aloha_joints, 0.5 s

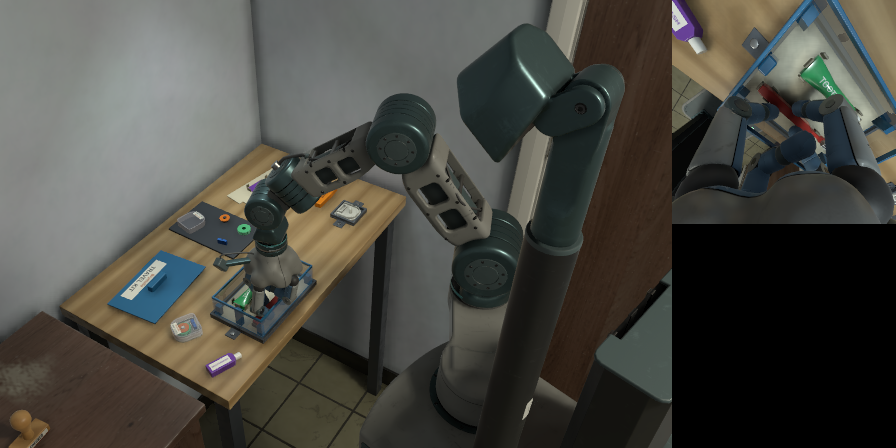R joints 52 -83 30 107 0 44 108, 492 71 808, 0 0 -100, 24 -97 0, 26, tips 0 -22 157, 28 0 158, 0 22 157, 24 0 99. Torso joints 529. Base. Camera -260 649 1827, 54 -54 -65, -70 -71 0
[0.905, -1.457, 0.517, 1.860, 0.003, 0.761, 1.878, 0.16, 0.000, -0.022, 0.157, 0.028, 0.000, 0.158, 0.000, 0.022, 0.157, 0.024, 0.000, 0.099, 0.529, 0.000, 0.000, 0.000]

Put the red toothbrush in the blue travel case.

[0.906, -1.457, 0.518, 1.860, 0.003, 0.759, 1.877, 0.14, 0.000, -0.021, 0.159, 0.032, 0.000, 0.157, 0.000, 0.019, 0.158, 0.023, 0.000, 0.099, 0.529, 0.000, 0.000, 0.000]
